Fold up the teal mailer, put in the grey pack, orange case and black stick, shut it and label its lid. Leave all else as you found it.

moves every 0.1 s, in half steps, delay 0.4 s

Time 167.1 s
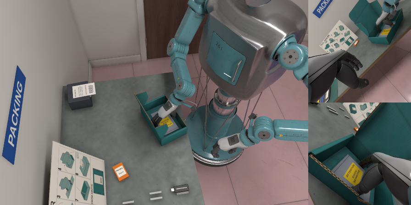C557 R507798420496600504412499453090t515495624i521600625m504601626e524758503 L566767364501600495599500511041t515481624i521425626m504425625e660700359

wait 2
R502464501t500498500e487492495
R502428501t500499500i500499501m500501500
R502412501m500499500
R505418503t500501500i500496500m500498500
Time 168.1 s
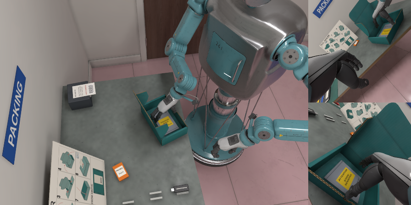C557 R508780421496600504412499453089t516494625i521598626m504599626e521755500 L566767364501600496599500511041t515481624i521425626m504425625e660700359

R515484522500498500500t500504500i500495500m500495500
R512486529500496500500t500506500i500493500m500493500
R499490552500490500500t500509500i500496500e481502549
R485494574500482500500t500503500i500495500m500495500e469500579
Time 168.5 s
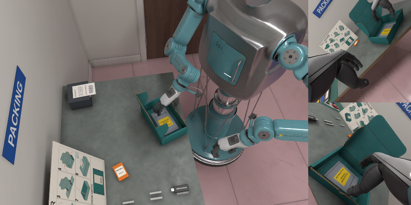C557 R511775425496600504412498452076t516502625i521593626m504593625e521756501 L566767364501600496599500511041t515481624i521425626m504425625e660700359

R472500590503476499500t499503500i500495500m500495500e465496608
R464504596501472498500t499502500e466484627
R459504598500472500500t500503500i500499500m500499500e466470639
R458506600500472500500t500500499i500499500m500499500e471452643
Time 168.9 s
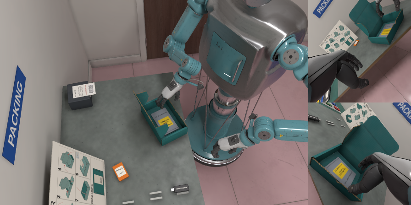C557 R510773437496600503417498444062t516508625i521586625m504586625e517756512 L566767364501600496599500511041t515481624i521425626m504425625e660700359

R454502598502470496500t500501500i500498500m500499500
R450498593504468493500t500506500i500494500m500497500
R440490586501470498500t500501500i500499500m500499500
R432482579498474504500t500499500i500502500m500501500
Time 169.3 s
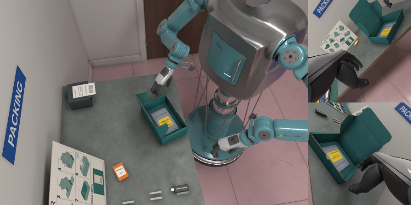C557 R502774456495600502429498430058t515511625i521584625m504583625e510750540 L566767364501600496599500511041t515481624i521425626m504425625e660700359

R426474574498474504500i500503500
R426472567499474502500m500501500
R443476547500480500500
R465486527500488500500
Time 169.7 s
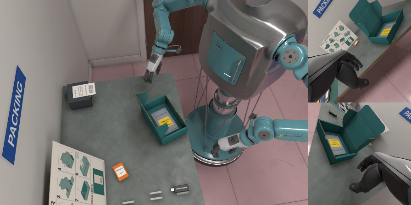C557 R490772474496600502446499416054t515512624i521581625m504582625e505729567 L566767364501600496599500511041t515481624i521425626m504425625e660700359

R484494512
R495498504
hold
hold
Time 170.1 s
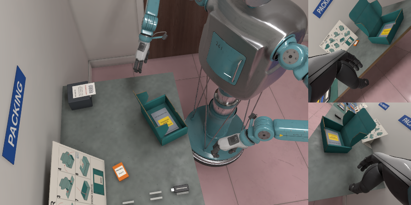C557 R478767484495600501459499409056t515511625i521583625m504583625e503708576 L566767364501600496599500511041t515481624i521425626m504425625e660700359

hold
hold
R502502501
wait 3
B501502496
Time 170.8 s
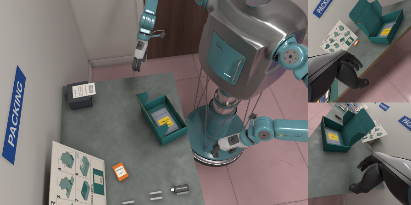C557 R477767485495600501459499409056t515511625i521583625m504583625e504707577 L566766364501600495599500511041t515481624i521425626m504425625e660700359

B503508486
B506515471
B510522457
B513527445
B515531437
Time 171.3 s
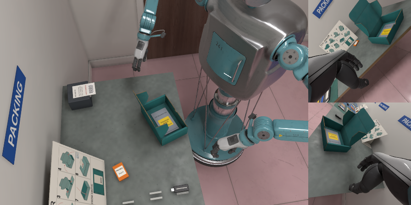C557 R478767487495600501457499410056t515511625i521583625m504583625e506707577 L563766363501600495600500508041t515481624i521425626m504425625e658700357

B516534432
B516535430
B516533432
B515530439
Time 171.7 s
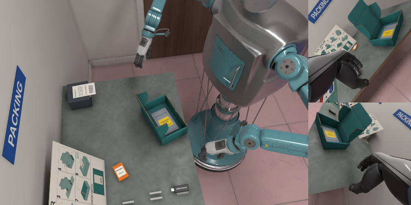C557 R482767493495600502444499417056t515511625i521583625m504583625e524707579 L548766358500600495600500493041t515481624i521425626m504425625e639700336

B512526448
B509520459
B506513472
B503506487
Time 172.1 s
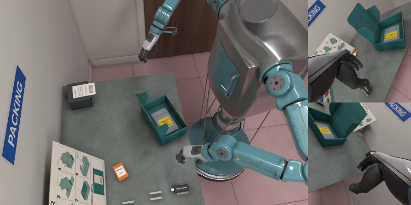C557 R489767500495600503428499431056t515511625i521583625m504583625e548707576 L526767355499600496596499473041t515481624i521425626m504425625e611700315

R499502502
hold
hold
hold
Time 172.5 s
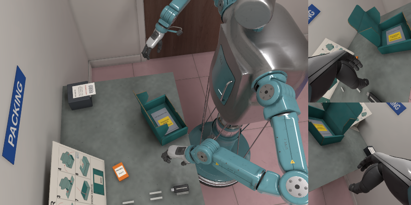C557 R493767504496600503422499438056t515511625i521583625m504583625e559707573 L516767355499600496593499464041t515481624i521425626m504425625e597700308

hold
L468504501500484500500t500503500i500497500m500497500
L436508502500470500500
L418510504500464500500t500505500i500495500m500495500
L419510502499464502500t500502500i500498500m500498500
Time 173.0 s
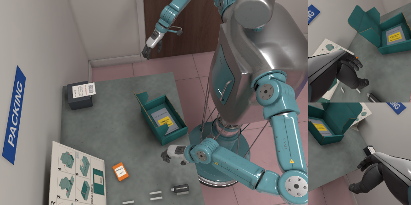C557 R493767504496600503422499438056t515511625i521583625m504583625e558707573 L517767356499600496593500464041t515481624i521425626m504425625e597700308

L421510503499462502500t500506500i500495500m500495500
L421510503499462502500t500502500i500498500m500498500
L421510503499464502500t500506500i500494500m500494500
L421510503499464502500t500502500i500498500m500498500
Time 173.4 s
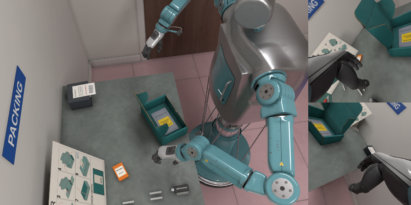C557 R493768504496600504422499438056t515511625i521583625m504583625e558707573 L504768356500600496599499484049t515485624i521421626m504421625e585714312

L421510503499464502500t500507500i500494500m500494500
L421510503497464501500t501503500i500498500m500498500
L419514502496464503500t501507500i500494500m500493500e428516559
L418522501498464504500t500503500i500497500m500497500
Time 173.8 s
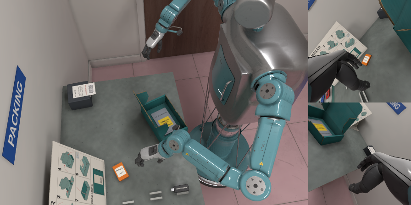C557 R493767504496600504422499438056t515511625i521583625m504583625e558707573 L487771356501600496599500511058t515490625i521416626m504416625e570724321

L420540500499470502500t500505500i500495500m500494500
L430560503499478502500
L452556501499488502500
L475538500
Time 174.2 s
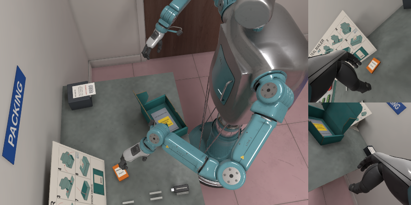C557 R493767504496600504422499438056t515511625i521583625m504583625e558707573 L468774356502600495591501541071t515496625i521410626m504410625e554729333

L492518498
L498506499
hold
hold
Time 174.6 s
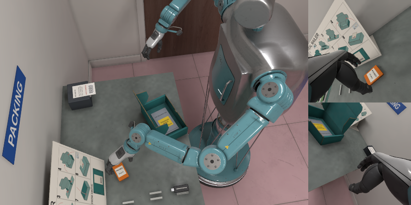C557 R493768504496600503422499438056t515511625i521583625m504583625e558707573 L457784357502600495586500550077t515499625i521408626m504407625e546731345

hold
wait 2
L501500498
hold
hold
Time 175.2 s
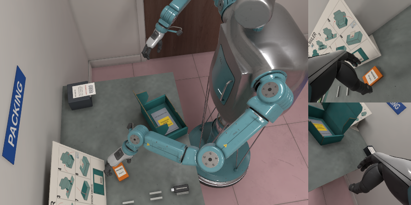C557 R493767504496600503422499438056t515511625i521583625m504583625e558707573 L457785356502600495587501550077t515499625i521408626m504407625e546731345

hold
L498526499t500496500i500503500m501504500
L498550499t500497500i500501500m501502500
L497556501t500499500m500502500
L497548501t500496500i500504500m500505500
L500540500i500503500
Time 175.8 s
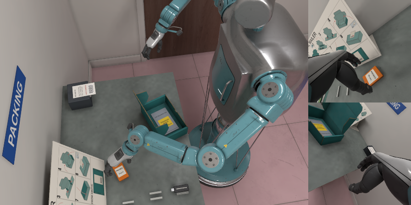C557 R493767504496600503422499438056t515511625i521583625m504583625e558707573 L457785356501600495587501550077t515499625i521408626m504407625e546732345

L502530501i500504500m500505500
L500516500t500496500i500504500m500503500
L500506500
Lt500497500i500501500
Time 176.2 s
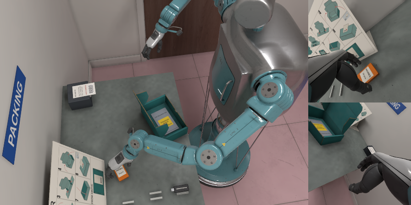C557 R493767504496600503422499438056t515511625i521583625m504583625e558707573 L456796356502600495587501550069t515495625i521411626m504412625e546735349

Lt500492500i500503500m500503500
Lt500488499i499507499m500505499
Lt501487499i499508499m500506499
Lt501488498i500508499m500507499
